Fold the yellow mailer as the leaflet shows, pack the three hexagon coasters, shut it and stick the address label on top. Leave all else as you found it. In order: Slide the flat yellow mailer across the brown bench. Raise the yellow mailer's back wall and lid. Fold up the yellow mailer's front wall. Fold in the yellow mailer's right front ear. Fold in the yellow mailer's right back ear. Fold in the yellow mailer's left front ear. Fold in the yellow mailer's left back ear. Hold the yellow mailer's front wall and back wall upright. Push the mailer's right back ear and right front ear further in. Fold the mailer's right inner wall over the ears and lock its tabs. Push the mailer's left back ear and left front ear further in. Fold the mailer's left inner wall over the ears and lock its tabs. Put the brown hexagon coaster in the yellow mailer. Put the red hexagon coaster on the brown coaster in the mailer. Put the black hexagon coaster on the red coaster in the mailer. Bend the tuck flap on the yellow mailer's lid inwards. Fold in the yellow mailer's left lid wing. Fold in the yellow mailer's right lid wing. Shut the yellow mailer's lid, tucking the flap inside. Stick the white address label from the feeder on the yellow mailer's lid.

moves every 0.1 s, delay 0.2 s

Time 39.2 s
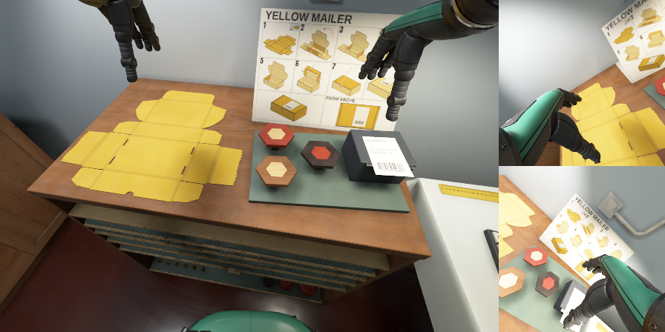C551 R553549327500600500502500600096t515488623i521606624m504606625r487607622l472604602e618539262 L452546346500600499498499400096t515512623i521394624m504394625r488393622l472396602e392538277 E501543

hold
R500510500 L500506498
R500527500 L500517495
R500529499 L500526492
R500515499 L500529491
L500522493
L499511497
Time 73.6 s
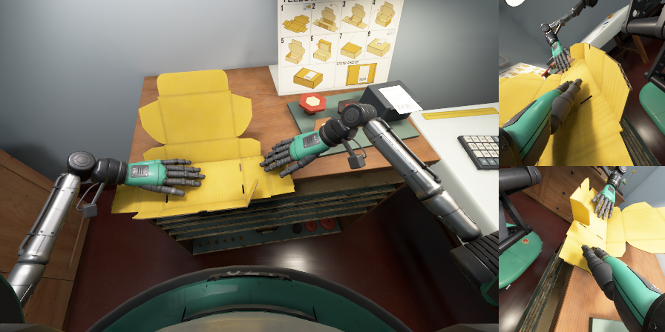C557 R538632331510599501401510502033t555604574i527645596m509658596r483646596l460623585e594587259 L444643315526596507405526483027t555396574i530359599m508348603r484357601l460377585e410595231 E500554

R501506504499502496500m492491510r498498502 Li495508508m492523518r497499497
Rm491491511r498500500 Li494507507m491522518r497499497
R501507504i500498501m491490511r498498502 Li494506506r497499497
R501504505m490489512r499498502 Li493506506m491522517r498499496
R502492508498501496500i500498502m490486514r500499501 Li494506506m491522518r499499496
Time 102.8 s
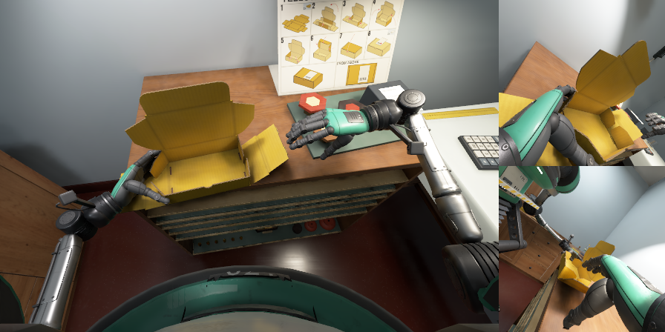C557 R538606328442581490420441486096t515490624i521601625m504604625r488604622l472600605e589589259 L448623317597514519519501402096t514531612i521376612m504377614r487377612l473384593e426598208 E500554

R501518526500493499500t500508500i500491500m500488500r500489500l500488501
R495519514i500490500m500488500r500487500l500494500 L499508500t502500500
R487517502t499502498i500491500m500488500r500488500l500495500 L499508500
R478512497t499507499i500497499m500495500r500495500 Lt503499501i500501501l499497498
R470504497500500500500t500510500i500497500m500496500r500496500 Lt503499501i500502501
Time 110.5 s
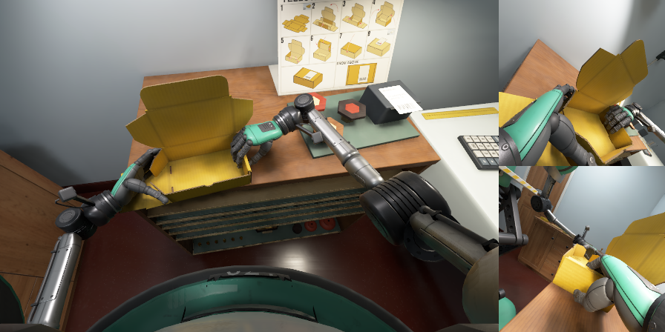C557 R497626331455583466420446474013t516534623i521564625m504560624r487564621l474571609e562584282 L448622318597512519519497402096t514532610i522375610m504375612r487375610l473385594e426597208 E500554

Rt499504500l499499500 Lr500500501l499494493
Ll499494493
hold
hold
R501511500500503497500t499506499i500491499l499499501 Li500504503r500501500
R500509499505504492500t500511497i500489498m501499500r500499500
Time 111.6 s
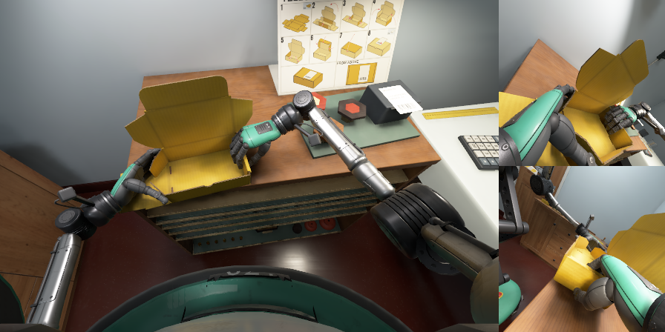C557 R497626331467592479411463473007t517537623i521560625m505559624r487563621l473573609e567587277 L448622318597513519520497402096t514532610i521375611m504375613r487375610l473382592e426597207 E500554

R496500498511503487500r500499500l500499500
R496503498509502485500 Lt500500501
R496505499506501484500t500508497
R497504500503500489500t500508498r500499500l500499500
Rm500498499
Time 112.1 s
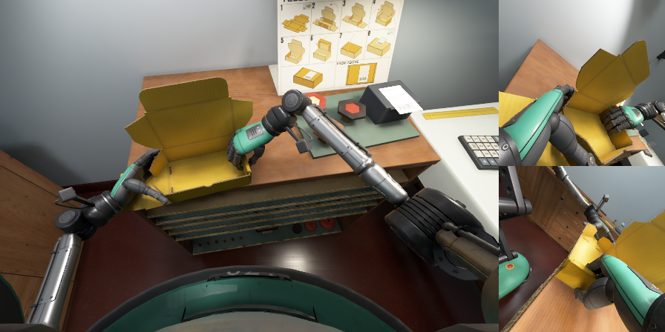C557 R497627330490599498404490473006t516538623i521558625m504559625r487562621l472573609e573587275 L448622318597513519520497402096t514532611i521376611m504375613r487376610l473382591e426597207 E500554

hold
R498504501r500499500l500499500 Li501502501
hold
Ri499497499 L499509500t500500499
Rt501512496i499495499m500498499r500499500l500499500
R499503501499500501500t503525488i499488495m500494497r500497499l500498500
R499502501499500502500t505536478i499481491m500490495r501495498l500497500 Li500501501
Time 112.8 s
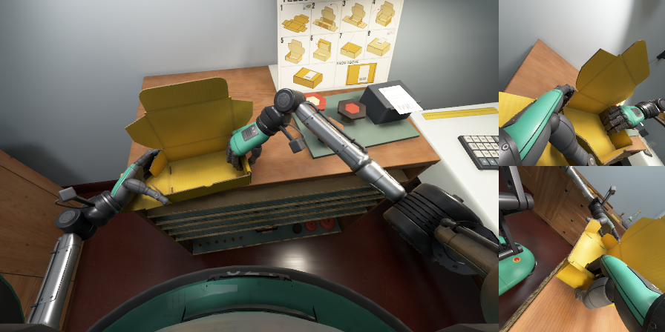C557 R497627330496600499404496473006t516538623i521558625m504559624r488560621l472571609e572586276 L448622318597513519520497402096t514532611i522376611m504375613r487376610l473382591e426597208 E500554

R499500501499500503500t505536478i499480491
R498498501499500504500m501489495l500497500 Lt500499501
R498498501498500504500t505535479r500496499l500497500
R498498501498500505500
R499498501498500507500i498479491l500497500
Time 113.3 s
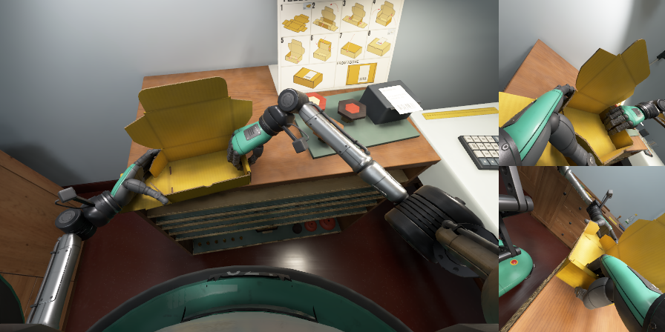C557 R497627330492600498404492473003t516540622i522558625m504559624r488559621l472568609e573586276 L448622318597513519520497402096t514532610i522375611m504375613r487376610l473382591e426597207 E500554

R499498501498500509500
R499498501497500509500r500494498l500497499
R499499501497500509500
R498499501498500506500 Ll500495494
hold
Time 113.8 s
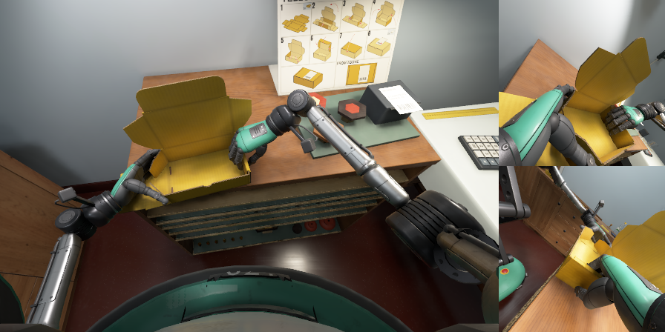C557 R498626330478597494407477473003t517541622i523558625m505559625r487560622l472564609e573587273 L448622318597513519519497402096t514532611i522375611m504375613r487376610l473382591e426597207 E500554

hold
R498500501497500501500t503528485i497482492m499491495l501499500
R498501501493499502500t502521490i497486494m499493496r501495498
R498502502490498503500t501514495i497490496m500495498r501496498l501500500
R498502502489497505500t501511496i497492497r501497499
R499503503488497507500t502509497i499494497m500496498r500498499l499501500
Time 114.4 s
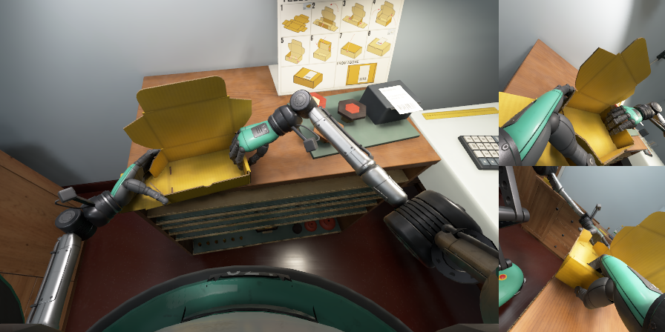C557 R498626330476596489407474473003t517540622i523558625m504559624r487559621l473564609e572587274 L448622318597513519519497402096t514532611i522375611m504375613r487376610l473382591e426597207 E500554

R499503503488497509500t502508497i500496498m500498498r500499500
R500503503489498510500t502507498i500497499m500499499l498501501
R500504502490499510500i500498500m500501500r500501500l498501501
R501506502492500509500t502508498
R502507502494501508500t503510498i500498500m500501501
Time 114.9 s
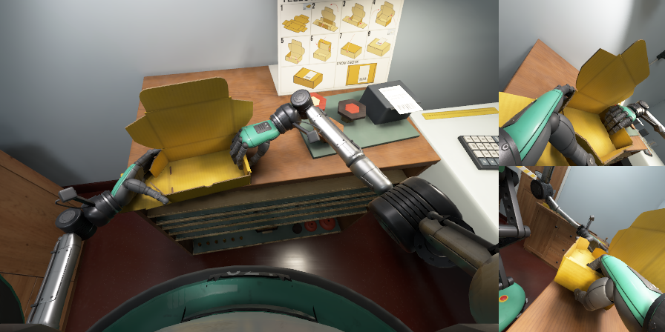C557 R497626331466589471413458473008t516535624i521559624m504558623r488558621l473567609e565585280 L448622318597513519519497402096t514532611i522375611m504375613r487376610l473382591e426597208 E500554

R502508502495501506500t503510497 Lm500500499
Rl499498500
Ri499494498r500501501
Rt502510498 Li500502500
Rt502509498i499494499l499498500 Lm500500501
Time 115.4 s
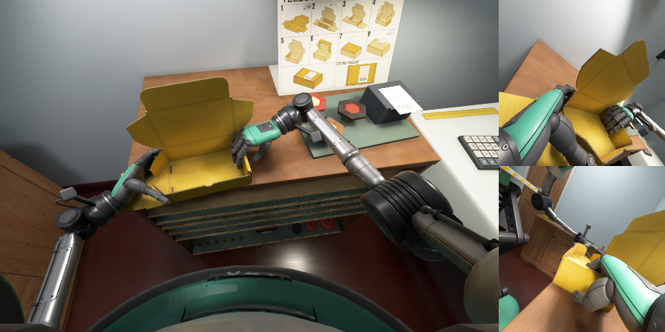C557 R497626331459585466418449473014t516532624i521563626m504559624r488559621l473570609e563584282 L448622318597513519519497402096t514532611i522375611m504375612r487375610l473382591e426597208 E500554

R502509501495502504500t502508498r500499500
R502510501495502505500i500496499m500501500l498498500 Li499501501
R502511501495502505500t499508498i500493498l499499500
R502512501495502505500 Ll500495494
Rt499507499
Ri500492499l500499500
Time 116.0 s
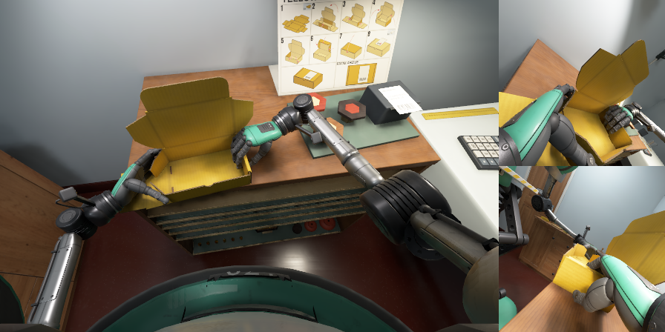C557 R497626331456583466420447473014t517532624i521564625m504559624r488559622l473572609e562583282 L448622318597513519519497402096t514532611i521375610m504375613r487375610l473382591e426598208 E500554

R502512501495503502500 Ll500495494
Ll500495493
Rl499499500 Li500502502l500495493
hold
Li500503502
L499507501
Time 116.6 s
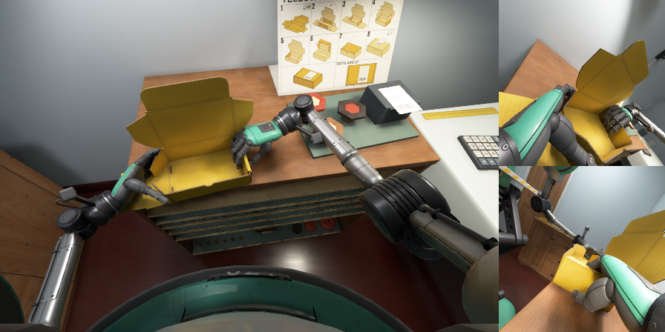C557 R497626331455582466420446474015t517533624i522566626m504560624r488559622l473575609e562583282 L448622318598512519519498402096t514532611i522374611m504375613r487375610l472382591e426598209 E500554

L499504501l500495493
L499501501
R502511500 L500499501
L499500501m500501500
L499501501r501501501
Li499503501
Ll501497495
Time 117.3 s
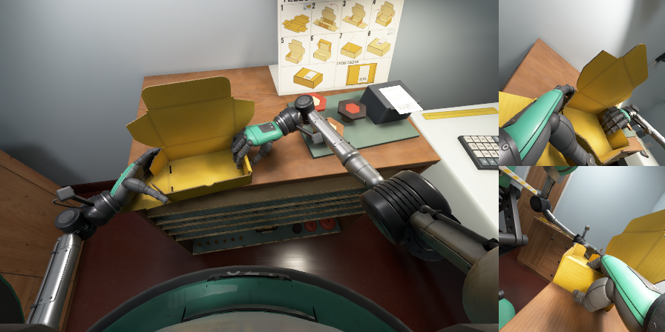C557 R497626331455582466420445474015t517533624i522566626m504560624r488559622l473575609e562584282 L448620318598509519519495402096t514532611i522375611m504374612r487375610l472380589e426597207 E500554

L499507502r500502501
L499510502l501497496
L499511501r500502501
L499512501
Lm501502501r500502501l501497495
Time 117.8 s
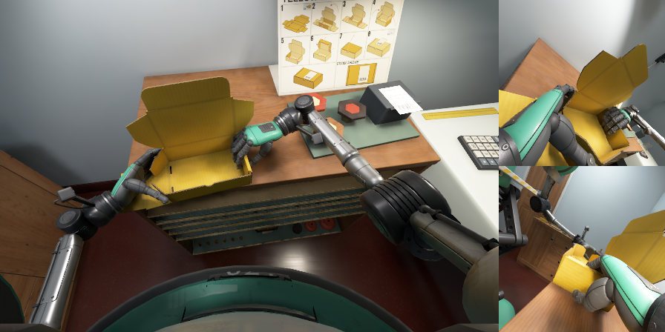C557 R497626331455582466420445474015t517533624i522566626m504560624r488559622l473575609e562584282 L448621318598510519520496402096t514532611i521375610m504375612r487375610l472381590e427598208 E500554

Li500503502l501497495
Lm500502500l501497495
hold
R501511500496502502500t499508498i499490498r500499500l499499500 Lm500501500
R501510500500503498500t500512497i499488497m500498500
R500509500505504493500t500513496i499487497
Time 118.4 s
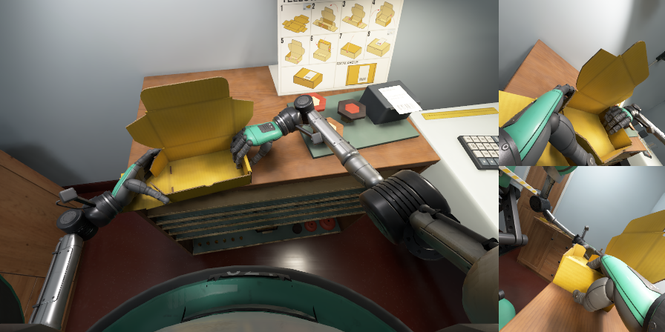C557 R497626331455583466420446474015t517533624i522566626m504560624r488559622l473575609e562584282 L448622318597512520520497402096t514532611i522375610m504375612r487376610l473381591e427598208 E500554

R500507499507504491500r500498499l500498501 Lm500501501
R499505498508504490500
R498504498509504489500t499511497i500494499m500499499 Lt501500500l500496495
R498502498511503489500
R497500498511503489500 Lt501500500i500502502
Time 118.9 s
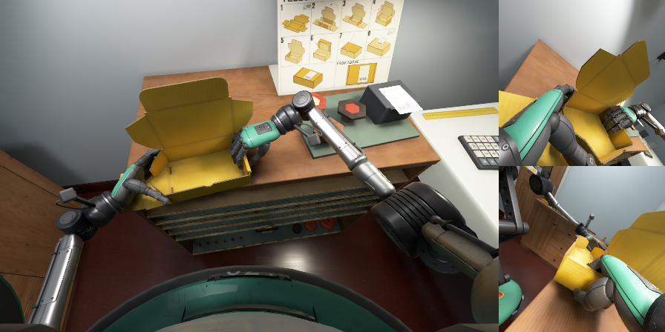C557 R497627331468592479411463473007t517536623i521558624m504558625r488558621l473574609e567586277 L448622318597512520520497402096t514532611i521375611m504375613r487376610l473381591e426597207 E500554

R497499498511503488500l500501500 Lr500501500
R496502499509502486500
R496504500506501485500 Ll500496494
R497504501503500489500 Ll500496494
Ll500496494
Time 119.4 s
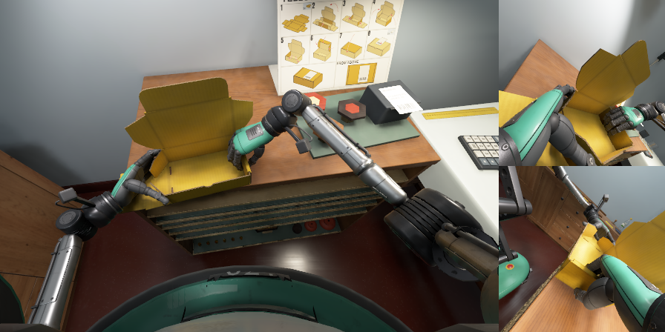C557 R497627330490599498404489473006t516538623i521558625m504558624r487558621l473574610e573587275 L448622318597512520520497402096t514532610i521375611m504375613r487376610l473381591e426597207 E500554

Li500503501m499500500l500496494
Lr500500501l500496494
Rt501513495i499495498m500498499r500498499 Ll500496494
R499503501t502526488i499487495m500494498r501496499 Lt501499501l500496494
R499502501499500501500t505537478i498481491m500490496r501495498l500499500 Ll500496494
R499500502499500503500t505537478i499481491 Lr500501500l500496494
R499499502499500505500i500481491r500494498 Li500502501m501500500l500496494
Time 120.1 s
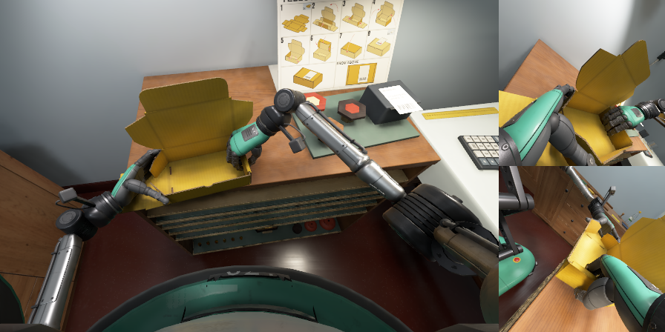C557 R497627330496600499404496472004t516538623i521557624m504558624r488558621l473575610e572586276 L448622318597512520520497402096t514532611i521376611m504375612r487375610l473381591e426597207 E500554

R499498502498501505500i502480491m501490495l500499500 Lt501500500l500496494
R499497501498501505500l500498500 Ll500496494
R499497502498500507500 Li501502501l500496494
R499498502498500509500 Ll500496494
R499498503497501510500t506536479r501493497l500498499 Ll500496494
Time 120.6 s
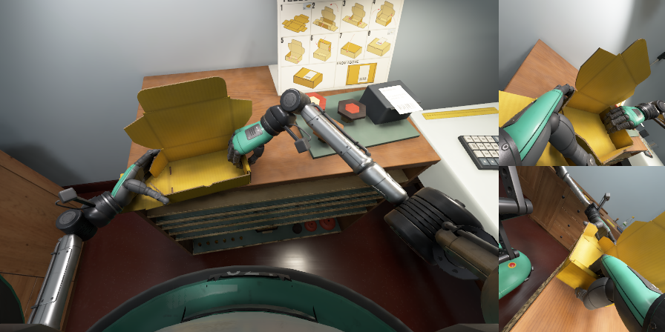C557 R497626330488599497405488472003t515539622i516557624m503558624r487558621l472573610e573587275 L448622318597512520520497402096t515532611i521375610m504375612r487376610l473381590e426597207 E500554

R499498502497501509500 Ll500496494
R499498502498501506500r501492497l500497500 Lt501500500i500501502l500496494
Ll500496494
Li500502502l500496494
Ri503478490l501497500 Ll500496494
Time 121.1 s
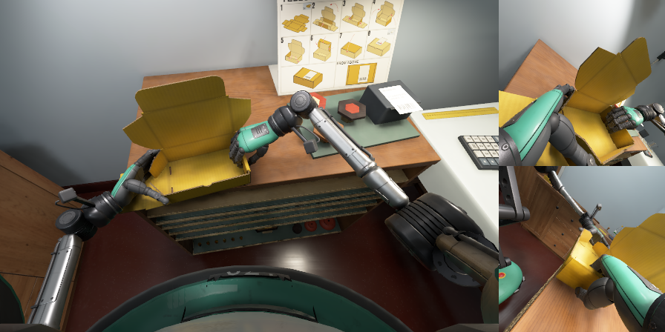C557 R498626330476597493407475473003t515540622i516558624m503558625r487559622l472570609e573588273 L448622318597512520520497402096t515532611i522374610m505375612r487375610l473381590e426597207 E500554

Ll500496494
Ll500496494
Rt504535480i499480491r501491496l500498500 Ll500496494
R498500502t504532482i498482492m501491495r501493497l500498500 Lt500499500l500496494
R498501502497500501500t502526488i496487495m501493497r501494498 Li500503501
R499502502493498501500t500519492i493492497m501495497r501495498l500499500
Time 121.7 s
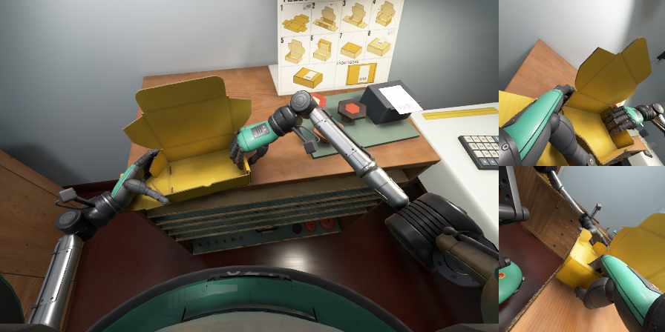C557 R497626330476597493407475473003t517540622i527557625m503558625r487558622l473566609e573588273 L448622318597512519520497402096t515533611i522375611m505375612r487376610l473381591e426597207 E500554

R498502502491498503500t501513495i497493497m500496498l500499500
R498503503489498505500t501510497i499494498 Lt501498501
R499504503488497507500t501509497i499495498m500497498
R500503503488497508500t501509497i500497499m500499499r500497499 Lt501498502i499502501
R500504503489498509500t501509497i500498499r500498499
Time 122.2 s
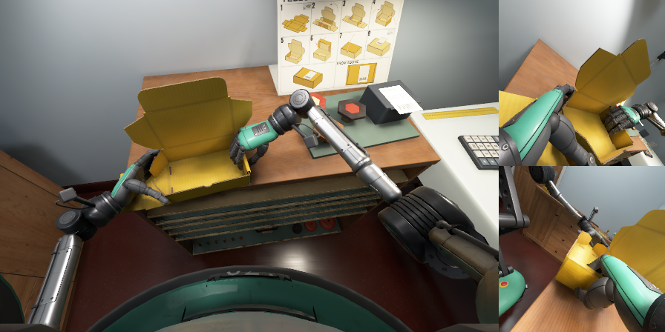C557 R497626330473595482409469474005t516538623i521558625m504558624r487558621l473565609e569587276 L448622318597513520520497402096t514533610i522376611m505375612r487376610l473381590e426597207 E500554

R501505503490498510500t502509498i500499500m500501501r500499500l498500500
R502506503492499510500t502509498 Lt500499501
R502507502494501508500r500501500l497499500 L498509501i500502501
R502508502495502505500i499495499r500501500
Rl498498500 Lm499501500
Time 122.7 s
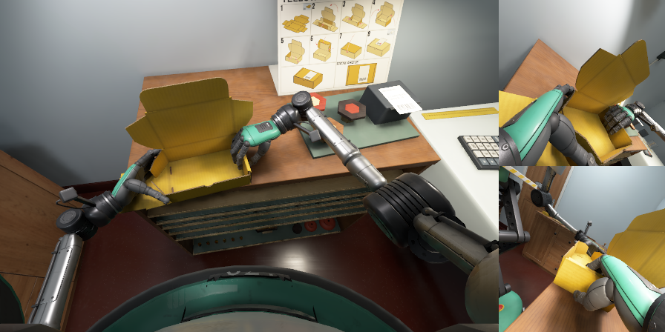C557 R497626331460585467417451473013t515532625i522562626m504558624r487556621l473568609e563584281 L448622318597512519520497402096t515531611i521375610m505375612r487375610l472381590e426597208 E500554

Rl499498500
Lt499500499l500497495
Rt502510498 Ll500497495
R502509501495502504500l499498500 Ll500497495
R502511501495502506500t501509498i500494499m500501500 Lt500500501
R502512501495502506500t500508498i500493498r500501501l500498500 Lt500500501i499502502
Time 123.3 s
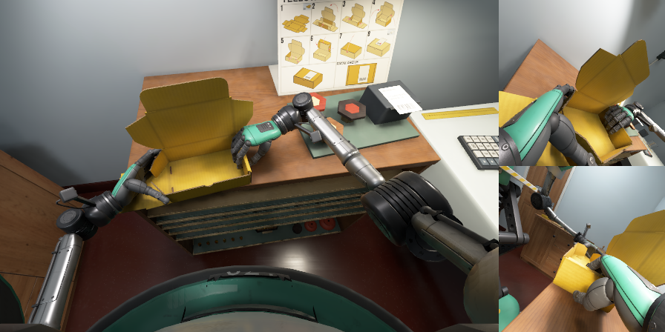C557 R497626331459585466418450473013t516532625i521563626m504558625r487557621l472569609e562584282 L448622318597512519520497402096t514532610i522375610m504375612r487375610l472381590e426597208 E500554

R502513501495502505500 Lm500501501
Rl500498500
Rr500499500l500499500
hold
Ri499492499l499499500
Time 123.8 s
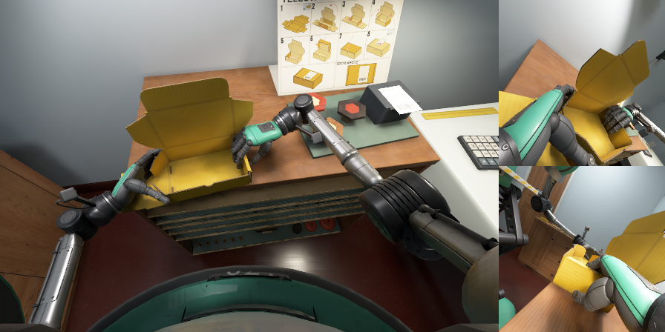C557 R497626331455583466420446473014t517532624i522564626m504559625r487558622l473571609e561583282 L448622318597512519520497402096t514532611i521374611m504375613r487375610l472381590e426598208 E500554

hold
R502512500495502503500
Li500503501m501501500
hold
Rl500499500 L498507501r499501501
L498504501i499503501
L498501501
L499499501l500497495
L499499501m500501501
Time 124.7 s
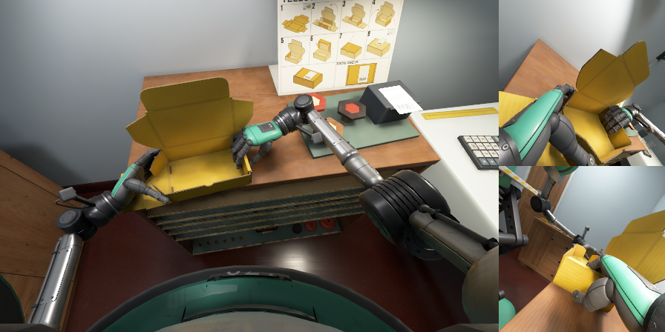C557 R497626331455582465420446474015t516533624i521566626m504559625r487557622l473573609e562583282 L448622318597512519520496402096t514532611i521375610m505375612r487375610l472381590e426597208 E500554

R501512500 Li500502502
Lr500502500l501497496
L499504502m499501500
L499507502l501498496
L499510502
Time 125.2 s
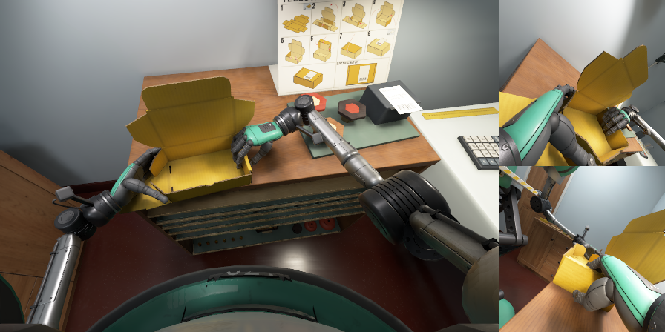C557 R497626331454582465421445474015t517533624i522566626m504559625r487557622l473573609e562584282 L448620318598509519520495402096t514532611i521375611m504375613r487375610l472380590e426597207 E500554

L499511501i500502501m500501500r501501501
L499512501l501497496
hold
hold
Ll500497495
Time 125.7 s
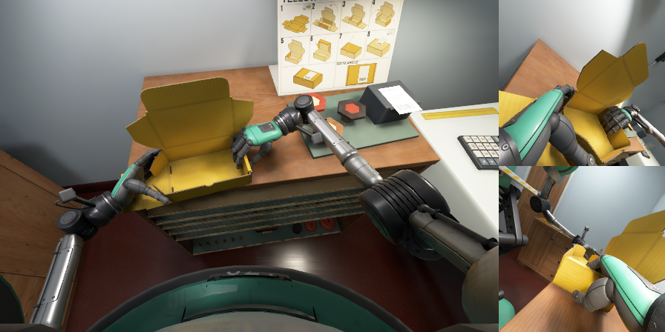C557 R497626331455582465420445474015t516532624i521566626m504559625r487557622l473573609e561583282 L448622318597511520520497402096t514532611i522375611m504375612r488376610l473381591e427598208 E500554

Li499502501l500497495
Lt501498502i499499500m500499500l498497496
L499506502t501496502i499500500m499500500l499500500
L499503502t501496503i500501501m500501501l499501501
L502501505499496496500t500496502i500502501e500499496
L504500507502493497500e502498493
L505501506501494497500e502499495
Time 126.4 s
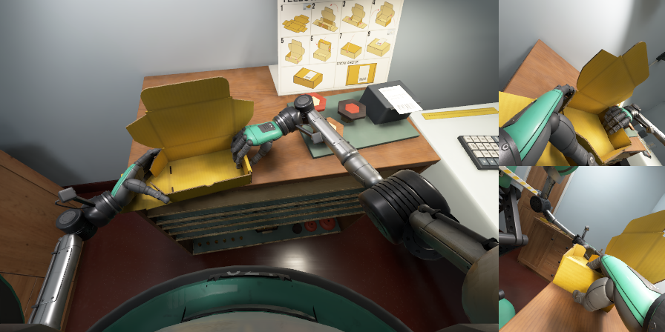C557 R497626331455582465420445474015t517533624i522566626m504559625r487557622l473573609e562583282 L448621318597511520520497402096t515530613i521375611m504375613r488376610l473382592e427597208 E500554

hold
L504506505
L504509505499498499500
L504511505
L504512505
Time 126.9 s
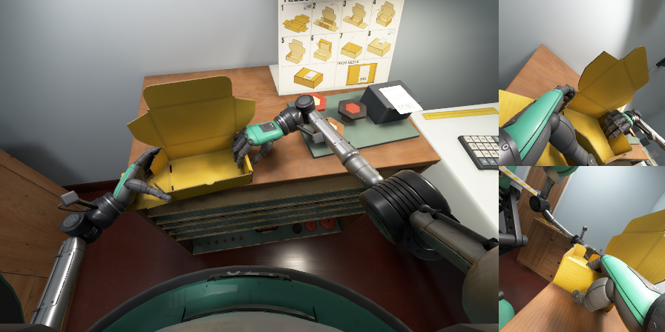C557 R498626331454582465421445474015t516533624i521565626m504559625r487557622l473573609e562584282 L449621319596509525525499403096t516532611i521376611m504376613r488377611l473384593e426597206 E500554

Ll499499499
hold
hold
Lt498495503
Rt500509498r500499500l500499500 Lt498494504i500501501
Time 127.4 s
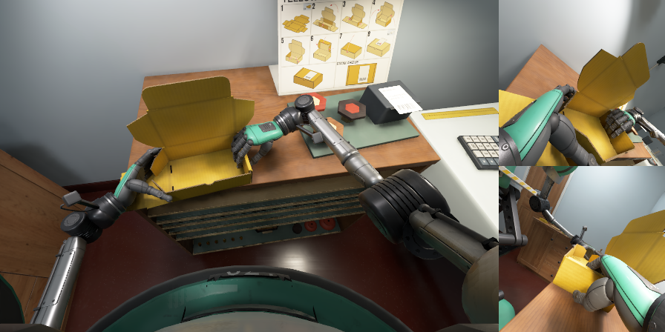C557 R497626332455582465420445474015t516532624i521565626m504559625r487557622l473573609e562583283 L449622319596512525525500403096t517531612i521376611m504376613r488377611l473384593e426597207 E500554

Rt500513496i499488497m500498499r500498499 Lt498494503
Rt500514496
hold
R501512500497502502500
R501511500500503498500
R500510500503503495500
